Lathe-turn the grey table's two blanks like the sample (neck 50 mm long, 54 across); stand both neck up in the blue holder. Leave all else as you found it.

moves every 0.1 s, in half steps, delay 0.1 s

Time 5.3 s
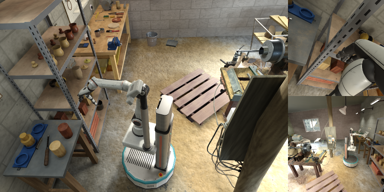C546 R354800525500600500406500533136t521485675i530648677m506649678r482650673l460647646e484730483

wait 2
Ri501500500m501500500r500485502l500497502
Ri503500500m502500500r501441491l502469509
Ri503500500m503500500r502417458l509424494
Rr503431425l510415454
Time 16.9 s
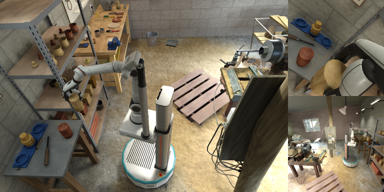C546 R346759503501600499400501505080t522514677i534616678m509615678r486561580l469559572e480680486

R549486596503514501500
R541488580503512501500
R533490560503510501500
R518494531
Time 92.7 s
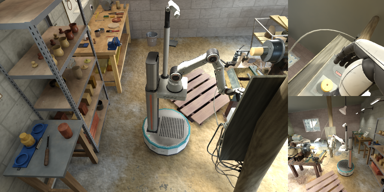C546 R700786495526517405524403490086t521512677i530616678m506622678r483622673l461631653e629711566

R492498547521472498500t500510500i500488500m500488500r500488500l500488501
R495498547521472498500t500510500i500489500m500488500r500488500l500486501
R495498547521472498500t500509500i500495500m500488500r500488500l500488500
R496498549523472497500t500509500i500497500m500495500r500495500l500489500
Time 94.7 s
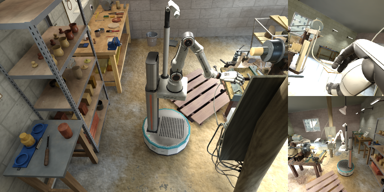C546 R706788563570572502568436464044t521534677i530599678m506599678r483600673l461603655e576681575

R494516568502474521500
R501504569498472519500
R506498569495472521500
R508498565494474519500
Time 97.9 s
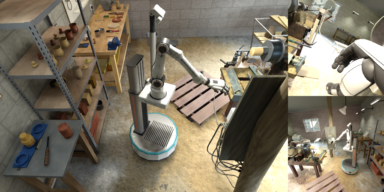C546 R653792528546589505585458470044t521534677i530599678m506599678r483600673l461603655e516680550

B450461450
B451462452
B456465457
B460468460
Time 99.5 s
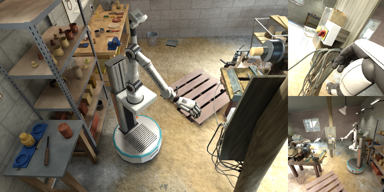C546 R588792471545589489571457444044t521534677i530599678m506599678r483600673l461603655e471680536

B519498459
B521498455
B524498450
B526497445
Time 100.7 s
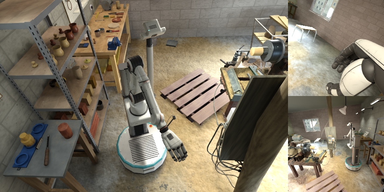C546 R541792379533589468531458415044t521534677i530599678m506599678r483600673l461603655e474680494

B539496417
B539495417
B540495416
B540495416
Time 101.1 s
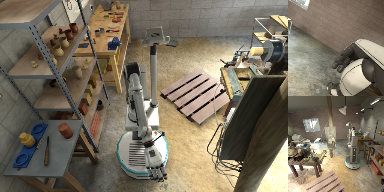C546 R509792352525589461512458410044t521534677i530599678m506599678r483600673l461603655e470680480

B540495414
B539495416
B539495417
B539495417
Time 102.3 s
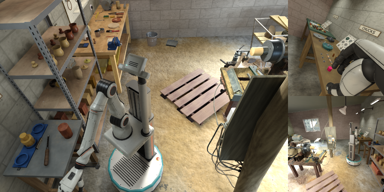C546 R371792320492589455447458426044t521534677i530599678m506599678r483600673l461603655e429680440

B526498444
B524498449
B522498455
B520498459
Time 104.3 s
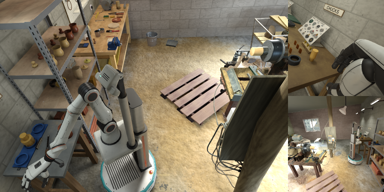C546 R314793341478589461427458446044t521534677i530599678m506599678r483600673l461603655e409680435

R464534579505510497500
R461536583504510495500
R461538583504510495500
R461538583506512495500
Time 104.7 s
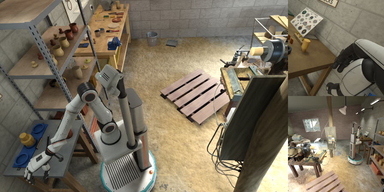C546 R306801358478591465422462450044t521534677i530599678m506599678r483600673l461603655e404681435

R461536583506512495500
R461536583504510495500
R461536583504512495500
R461536583504512494500
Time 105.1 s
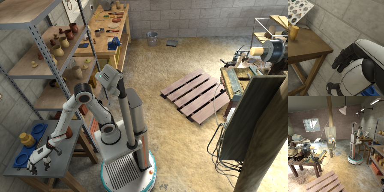C546 R298810376480593469417467456044t521534677i530599678m506599678r483600673l461603655e397682435

R459534583504512494500
R459534583504512494500
R461536583504510494500
R461536583502510495500
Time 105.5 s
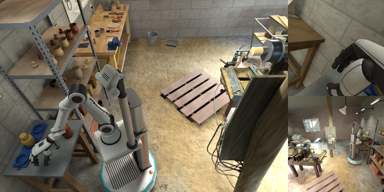C546 R289818394482594472412472462044t521534677i530599678m506599678r483600673l461603655e387685438

R462536584502510495500
R462534584502508495500
R461534583501508497500
R467528568501508497500
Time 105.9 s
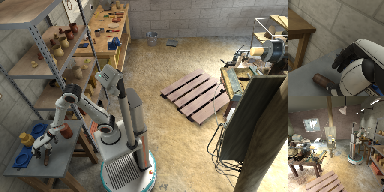C546 R281826413485595473408476467044t521534677i530599678m506599678r483600673l461603655e376689443

R475522553
R488510529
R498502510500502500500
hold
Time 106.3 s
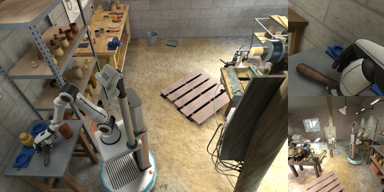C546 R276831422486595473407478470044t521534677i530599678m506599678r483600673l461603655e371692447

hold
hold
R502498499
hold
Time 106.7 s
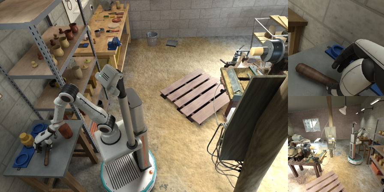C546 R276831422486595473407478471044t521534677i530599678m506599678r483600673l461603655e371692447

R502504495
R500518487503498501500
R500530482
R498534487
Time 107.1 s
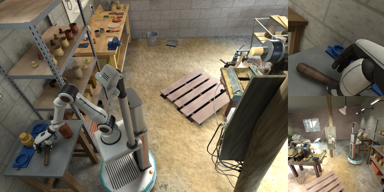C546 R276833421486595474407478470044t521534677i530599678m506599678r483600673l461603655e370693446

R501528497
R501514502
hold
hold
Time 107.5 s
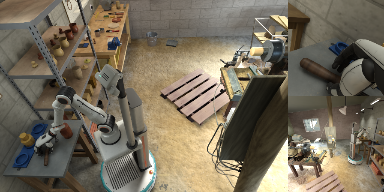C546 R276839420486596474407478470044t521533677i530599678m506599678r483600673l461603655e365696446

hold
hold
hold
hold
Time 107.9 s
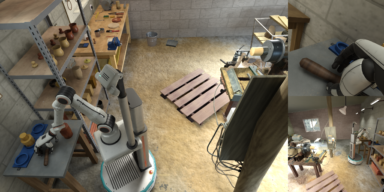C546 R276839420486595474407478470044t521533677i530599678m506599678r483600673l461603655e365696446

hold
R503500501
R503502501
R502504499
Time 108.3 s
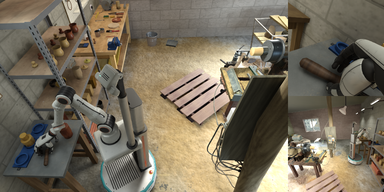C546 R276839420486596474407478470044t521533677i530599678m506599678r483600673l461603655e365696446

R502504499
R503506501
R501498502
R500498500
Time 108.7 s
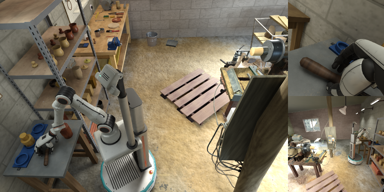C546 R276839420486596474407478470043t522534676i530599678m506599678r483600673l461603655e365696446

hold
hold
hold
hold
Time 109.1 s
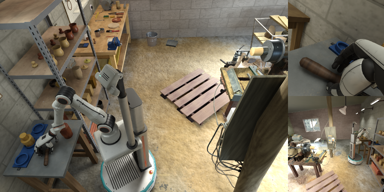C546 R276839420486596474407478470044t521534677i530599678m506599678r483600673l461603655e365696446

hold
Rt500502500i500499500m500497499r500499500l500499500
Rt500505500i500496500m500494499r500495500l500495500
Rt500505500
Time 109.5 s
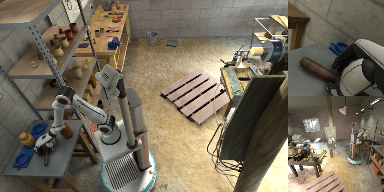C546 R276839420486596474407478470042t521534677i530598678m506597678r483600673l461602655e365696446

Rt500499500i500496500m500496500r500495500l500495500
Rt500498500i500496500m500496500r500495500l500495500
Ri500496500m500496500r499495500l500495500
Ri500495500m500496500r499495500l500494500
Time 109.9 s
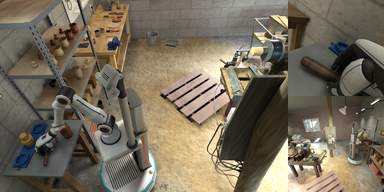C546 R276839420486595474407478470035t521535677i530593678m506591678r483592673l461595655e365696446

R503498501i500495500m500496500r500495500l500494500
Ri500495500m500496500r500495500l500494500
Ri500495500m500501500r500495500l500494500
Ri500495500r500495500l500494500
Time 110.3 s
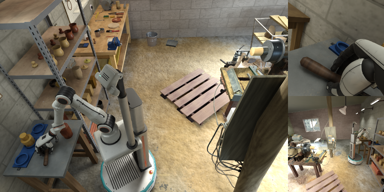C546 R276839420486595474407478470031t521535677i530587678m506587678r482586673l461588655e365696446

Rt501510498i500497499m500498499l500498500
Rt502522495i499493497m500494498
Rt503531491i499488495m500491497
Ri499485495r501495498
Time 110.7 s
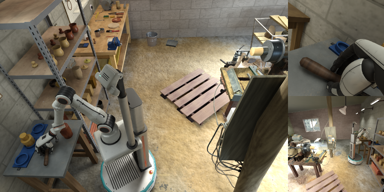C546 R276839420486596474407478470027t522538676i530587678m506587677r482583673l461584655e365696446

Ri499483494m501492497l500499500
Rm501491497
Rt501527492
hold
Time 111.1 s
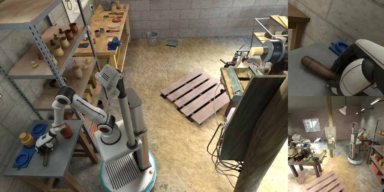C546 R276839420486596474407478470026t522539676i529587678m506586677r483582673l461584655e365696446

hold
hold
hold
hold
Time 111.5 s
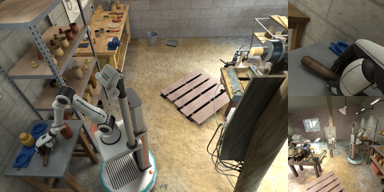C546 R276839420486596474407478470026t522539676i529587678m506586677r483582673l461584655e365696446

hold
hold
hold
R502494499
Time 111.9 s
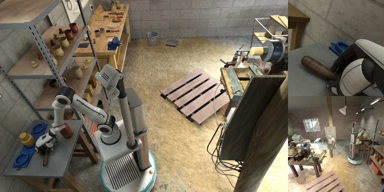C546 R276839420486596474407478470026t522539676i529587678m506586677r483582672l461584655e365696446

R503478501498500501500t499527492i500483494
R503458501498498501500
R501434502498498501500
R501418502
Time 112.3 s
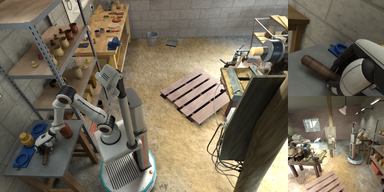C546 R276835420485595473408477469026t522539676i530587678m506586678r483582673l461584655e368694446

R504410500
R509414495504502500500
R513422491510506502500
R520430486513508504500
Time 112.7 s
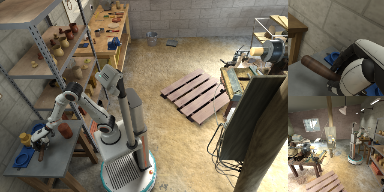C546 R277815419485596475407477470026t522539676i530587678m506586678r483582673l461584655e387685443

R524436481513510504500
R527440477516512505500
R527444477516512505500
R528444479513510504500
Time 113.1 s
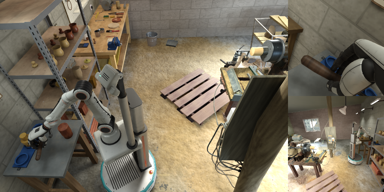C546 R281802416479597487406476476026t522539676i530587678m506586678r483582673l461584655e406680440

R528444479511510504500
R525444478511512504500
R525448478510510502500
R525450478507510501500
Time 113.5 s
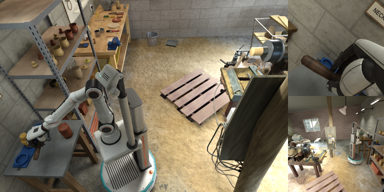C546 R287789412475597497405475483026t522539676i530587678m506586678r483582673l461584655e421680442

R526450480506510499500
R523448479505510497500
R523446479504512495500
R524446481502512495500t498527492
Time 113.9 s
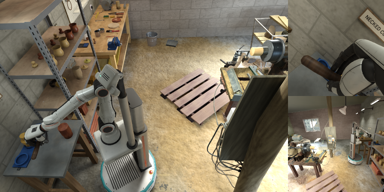C546 R291779409475597503404475489026t522539676i530587678m506586678r483582673l461584655e428681445

R524444481500512496500
R522444482501512493500
R520444481499512489500
R520444481496512488500
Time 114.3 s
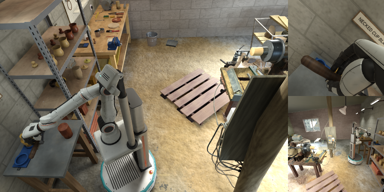C546 R298766404480598506402480500026t522539676i530586678m506586678r483582673l461584655e433682449

R520442483496514488500
R521442485495514487500
R519442484493514486500
R519444484492514484500
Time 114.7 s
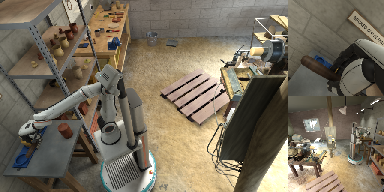C546 R302755401487599504401487510026t522539676i530586678m506586678r483582673l461584655e433682451

R515452486494512483500
R511462490495510487500
R504476495496506493500
hold
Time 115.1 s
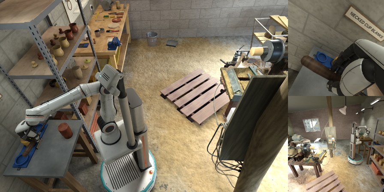C546 R307744397498600499402498520026t522539676i530586678m506586678r483582673l461584655e431681450

hold
hold
hold
hold
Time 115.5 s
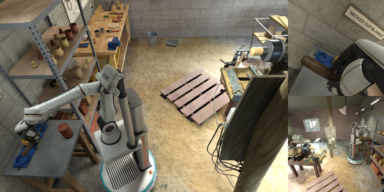C546 R307744397499600498402499521026t522539676i530586678m506586678r483582673l461584655e431681449

R499500503502500499500
hold
R499498503
hold
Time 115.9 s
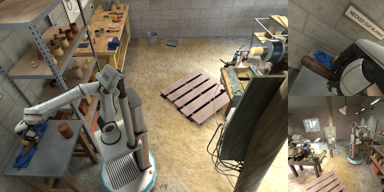C546 R307744397499600499402499521026t522539676i530586678m506586678r483582673l461584655e430681449

hold
hold
hold
hold
